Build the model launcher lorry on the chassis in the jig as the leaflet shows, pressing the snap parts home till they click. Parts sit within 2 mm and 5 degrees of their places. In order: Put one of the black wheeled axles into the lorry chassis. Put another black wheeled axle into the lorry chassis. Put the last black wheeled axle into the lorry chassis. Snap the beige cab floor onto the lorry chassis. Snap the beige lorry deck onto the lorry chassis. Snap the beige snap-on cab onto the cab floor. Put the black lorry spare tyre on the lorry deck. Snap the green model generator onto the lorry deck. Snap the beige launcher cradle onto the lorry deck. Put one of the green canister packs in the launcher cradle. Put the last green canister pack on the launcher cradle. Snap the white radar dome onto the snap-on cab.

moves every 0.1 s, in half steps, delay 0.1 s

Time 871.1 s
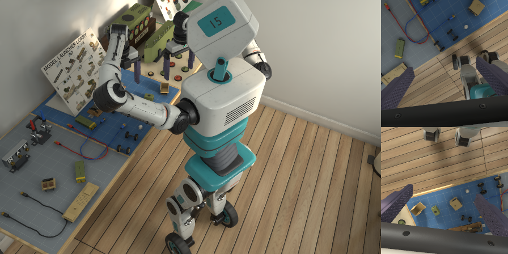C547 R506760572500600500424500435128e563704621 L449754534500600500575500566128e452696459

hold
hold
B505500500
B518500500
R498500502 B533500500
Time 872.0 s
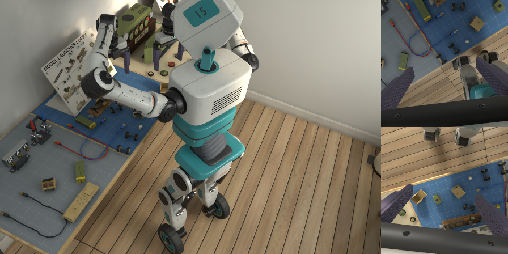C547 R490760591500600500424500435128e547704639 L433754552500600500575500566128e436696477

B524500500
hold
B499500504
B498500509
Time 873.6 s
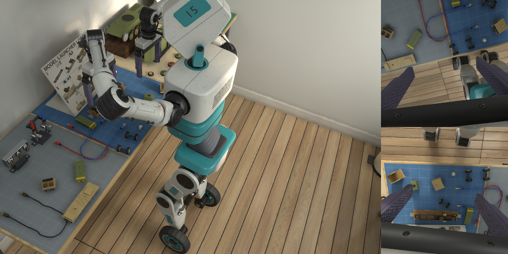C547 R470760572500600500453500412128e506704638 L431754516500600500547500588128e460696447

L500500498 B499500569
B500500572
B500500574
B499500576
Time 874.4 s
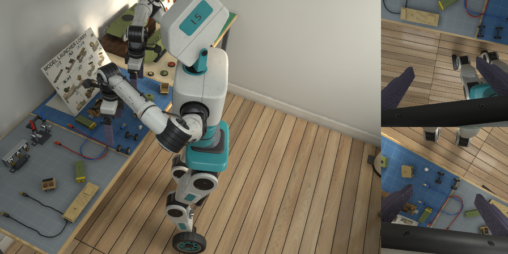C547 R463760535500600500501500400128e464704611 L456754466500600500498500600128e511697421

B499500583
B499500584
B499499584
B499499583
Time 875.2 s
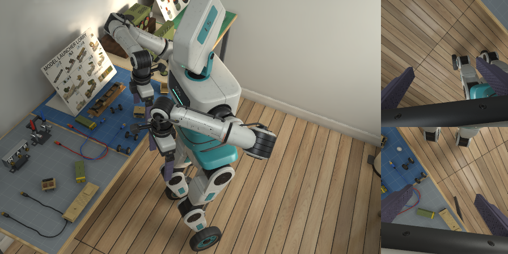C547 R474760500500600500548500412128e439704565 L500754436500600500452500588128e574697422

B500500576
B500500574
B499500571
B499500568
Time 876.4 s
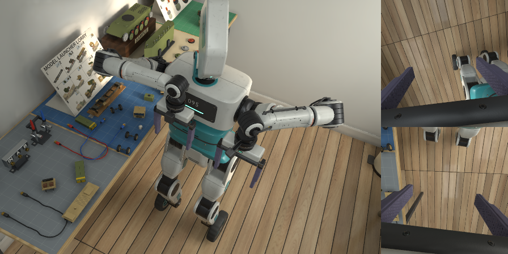C547 R506760471500600500587500451128e441704507 L562754431500600500412500548128e631696459

B500500529
R498500500 B500500525
L498500498 B500500519
B500500513
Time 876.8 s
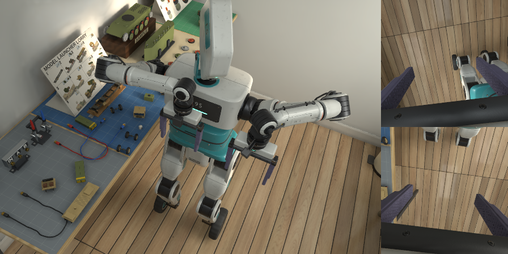C547 R512760469500600500591500459128e444704500 L570754433500600500409500541128e637696466

L498500500 B500500508
B499500503
B493500500
B483500500
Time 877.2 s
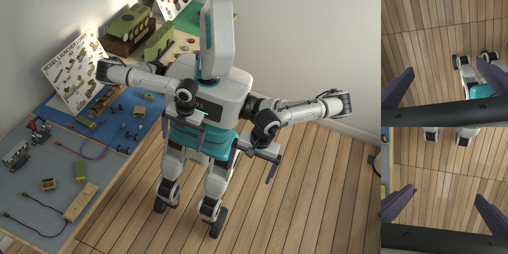C547 R513760470500600500591500459128e445704499 L572754434500600500408500540128e638696468

B471500500
B461500500
B452500500
B445500500
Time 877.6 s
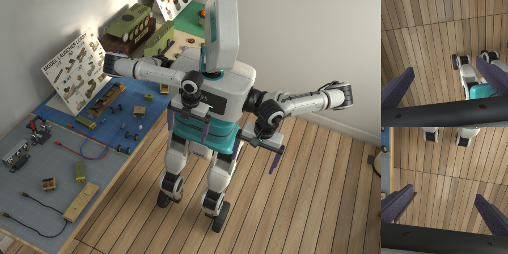C547 R519760484500600500591500459128e451704514 L578754449500600500408500540128e644696483

B440500500
B437500500
B436500500
B437500500
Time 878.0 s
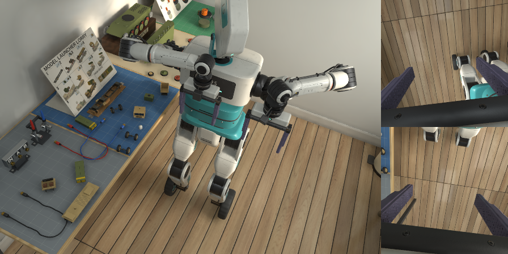C547 R532760513500600500591500459128e462704540 L591754478500600500408500540128e656696509

B440500500
B445500500
B452500500
B460500500
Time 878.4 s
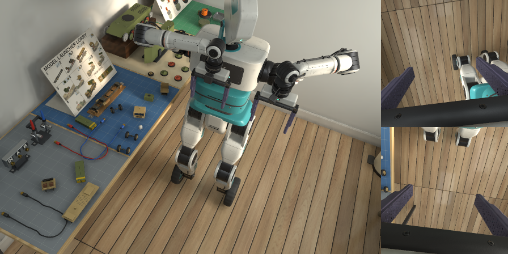C547 R541760535500600500591500459128e472704563 L600754500500600500408500540128e666696531

B470500500
B481500500
hold
hold
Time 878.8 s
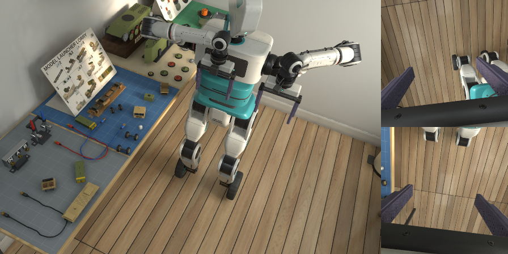C547 R544760541500600500591500459128e476704571 L603754506500600500408500540128e670696540

hold
hold
hold
hold
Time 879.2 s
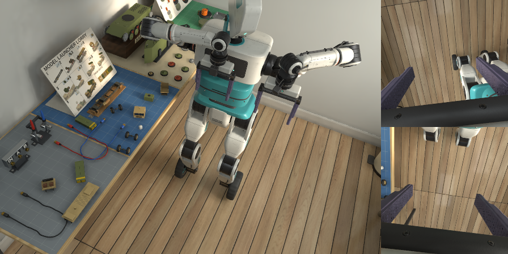C547 R544760541500600500591500459128e476704571 L603754506500600500408500540128e669696539

hold
hold
R498500498500504500500
R494502488500512498500
R486506474498524494500e484516498
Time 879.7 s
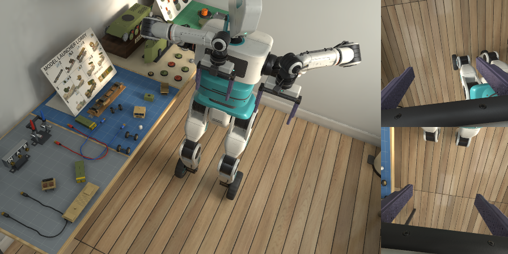C547 R543760540501600500590499456128e476704571 L603754506500600500408500540128e669696540

R478510462498538490500e474528498
R468516450500552488500e466534500
R456524440500564486500e462540502
R442532432500574486500e456548506
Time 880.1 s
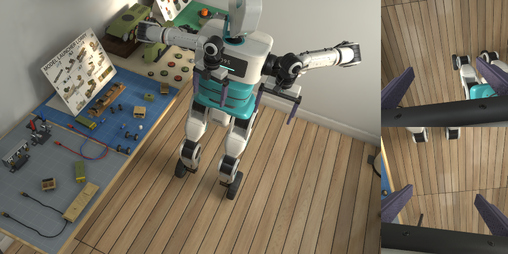C547 R536764529509600498566492425128e468712571 L603754506500600500408500540128e669696540

R426540429502584486500e454552510
R410554429506594486500e452558514
R396568433508600488500e450562520
R384580441510604490500e452566524
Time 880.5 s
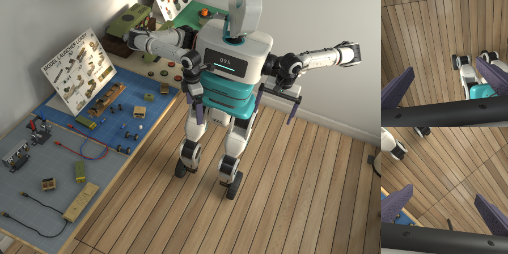C547 R517776513516598493500493400128e458725574 L603754506500600500408500540128e669696540

R372590455512606492500e452568532
R364600471514606496500e456568536
R360606489514602498500e462564536
R362608507514598502500e466558540
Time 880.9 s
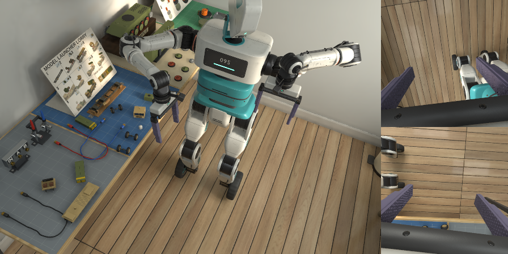C547 R487798506514599491427504432128e448740581 L603754506500600500408500540128e670696540

R368606523514592504500
R378598533512582506500
R390586541512572508500
R408572543510560508500e486536530
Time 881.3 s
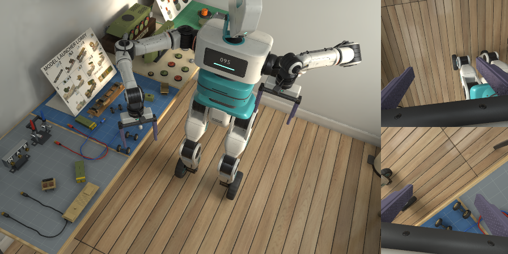C547 R462818512507600495402506484128e443749590 L603754506500600500408500540128e670696540

R426560541508548508500
R446544534506536508500
R466526522504522506500
R486510508
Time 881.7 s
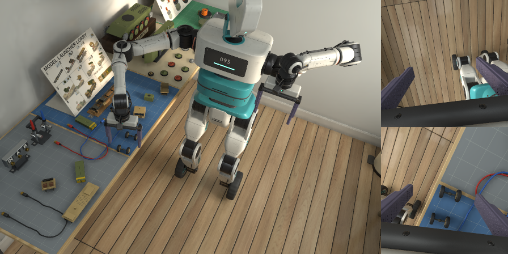C547 R447830521501600500402501519128e441753595 L603754506500600500408500540128e670696539

R496502502500502502500
hold
hold
hold
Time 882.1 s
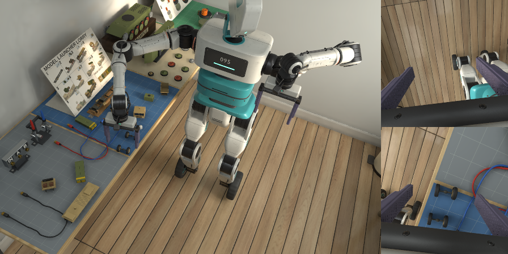C547 R446830521500600500402500520128e441753596 L603754506500600500408500540128e670696539

hold
R500490500500500500460
R500488500500500500460
R500514500500500498460
R500544500
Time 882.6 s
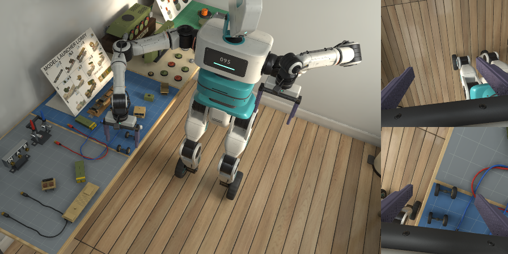C547 R446829521500600499402500520120e441754596 L603754506500600500408500540128e670696539

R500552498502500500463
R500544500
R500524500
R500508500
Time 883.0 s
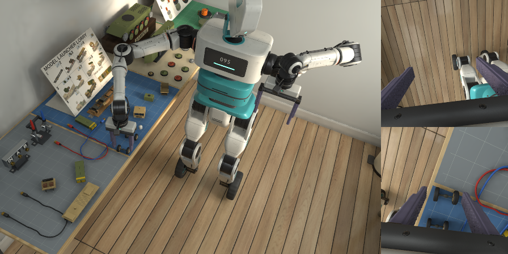C547 R446839521500600501402500520072e442757594 L603754506500600500408500540128e670696539

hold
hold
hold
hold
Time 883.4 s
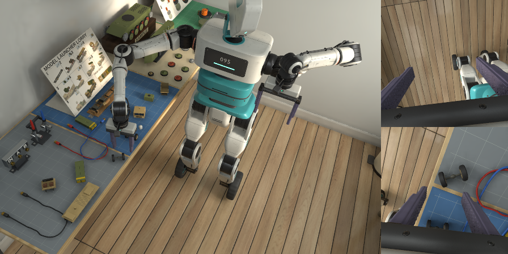C547 R446840521500600501402500520072e442757594 L603754506500600500408500540128e670696539

hold
R498486498500496500500
R498474498500490500500
R498476494500482500500
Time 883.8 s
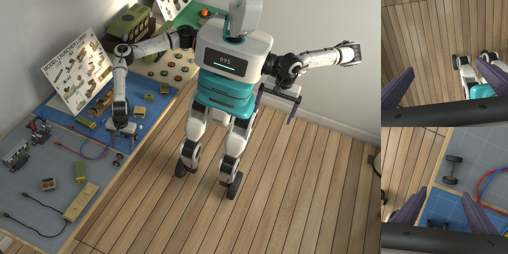C547 R446837520500600500402500518072e442756594 L603754506500600500408500540128e670696539

R494488492500472500500
R492498484500454500500
R490504480500440500500
R488508476500432500500
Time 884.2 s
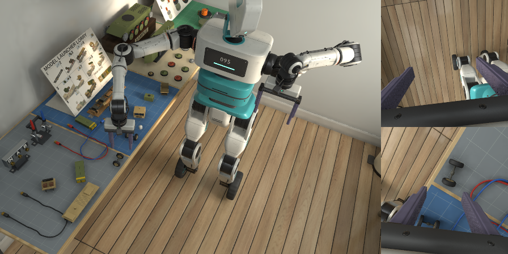C547 R445835518500600501401500489072e443756591 L603754506500600500408500540128e670696539

R486508476498430500500
R488508480498438500500
R490508484500448500500
R496512488500464500500
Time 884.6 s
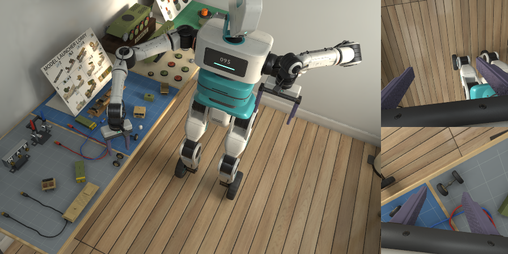C547 R442837513500600500417500444072e446757587 L603754506500600500408500540128e670696539

R498514494500478500500
R498510496500488500500
R498504498
hold
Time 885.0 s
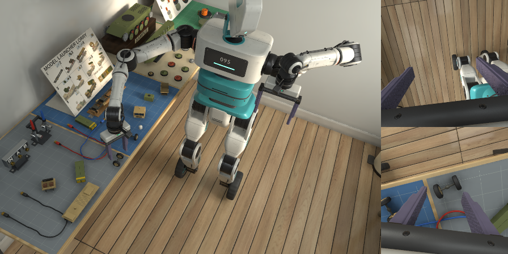C547 R441839512501600500427501431072e447758585 L603754506500600500408500540128e670696539

hold
R500500500500494500500
R500502498500486500500
R500504496500478500500
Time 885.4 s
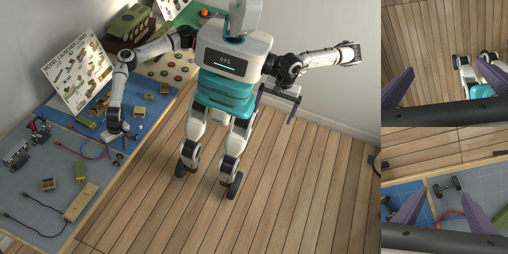C547 R441840512501600500432501426072e447758585 L603754506500600500408500540128e670696539

R500504496500472500500
R500502496500470500500
R502502496498472500500
R502504496498472500500
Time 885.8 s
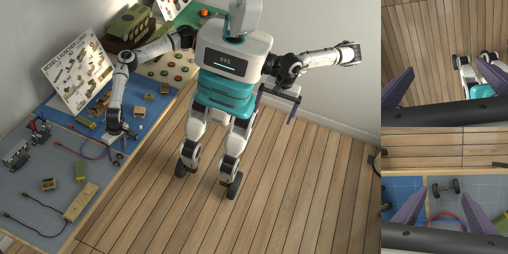C547 R441840511501600500448500415072e447758584 L603754506500600500408500540128e670696539

R500504498500470502500
R500504496500470502500
R500502496500472500500
R500504498500476500500
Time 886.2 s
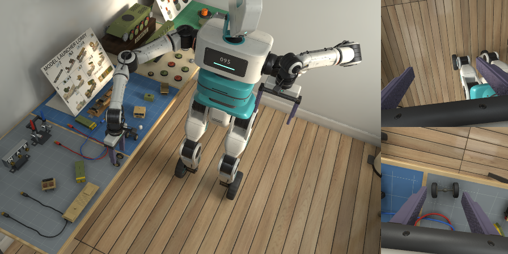C547 R441841510500600500469500405072e448759584 L603754506500600500408500540128e670696539

R500508498500480500500
R500522498500488500500
R500534498500494500500
R500534500
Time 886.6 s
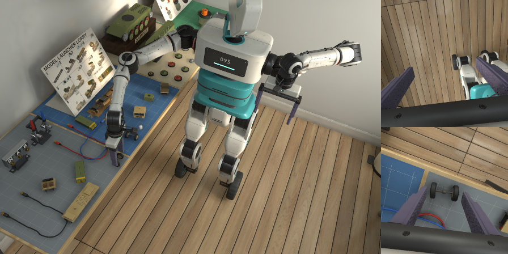C547 R442846510500600500479500402072e449761582 L603754506500600500408500540128e670696539

R500526500
hold
R500504500
R500500500500500500484
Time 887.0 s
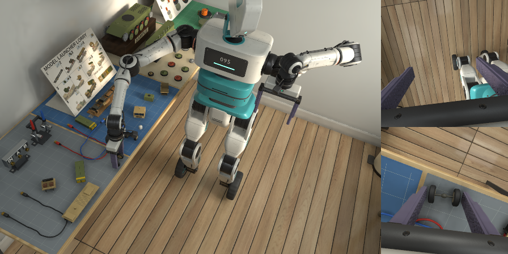C547 R442849510500600500479500402072e450763582 L603754506500600500408500540128e670696539

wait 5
R500500500500500500497
hold
R500500500500500500497
R500500500500500500497
R500500500500500500497
R500496500500500500490
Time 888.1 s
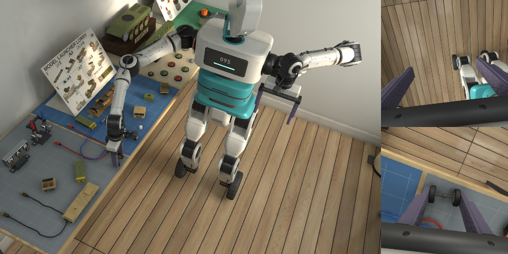C547 R442849510500600500479500402058e450763582 L603754506500600500408500540128e670696539

R500476500500500500490
R498454502500502500490
R494440510500508500500
R488440524500514500500
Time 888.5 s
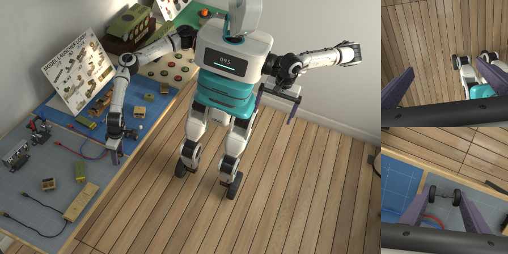C547 R441842510500600500478500402058e447758584 L603754506500600500408500540128e670696539

R476460548500528500500
R464482570502544498500
R457494584502552498500
R453498590500556498500
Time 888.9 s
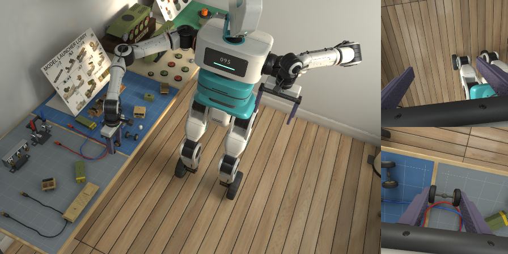C547 R435835522500600500453500412058e440755599 L603754506500600500408500540128e670696539

R451498592500558500500
R453498592502558500500
R453498592502558498500
R451498592500558498500
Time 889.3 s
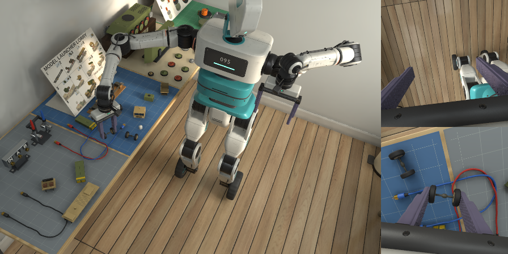C547 R423834545500600500416500445058e435753618 L603754506500600500408500540128e670696539

R451500594500558500500
R453500594502558500500
R453498592502558500500
R451498592500556500500
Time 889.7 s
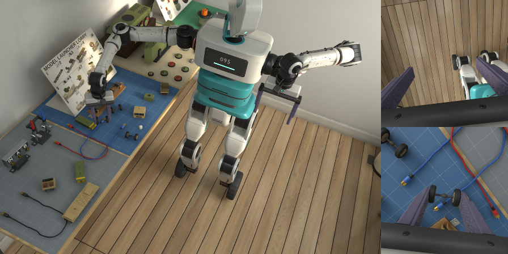C547 R413834564500600500402500482058e436751636 L603754506500600500408500540128e670696539

R453500590500556500500
R455500586502554500500
R462502570502544500500
R472506550500532500500
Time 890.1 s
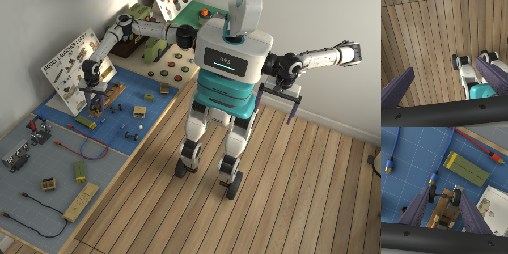C547 R403834583500600500403500524058e439748648 L603754506500600500408500540128e670696539

R484514532500518502500
R492518518502510502500
R496512508
R498504502500502500500
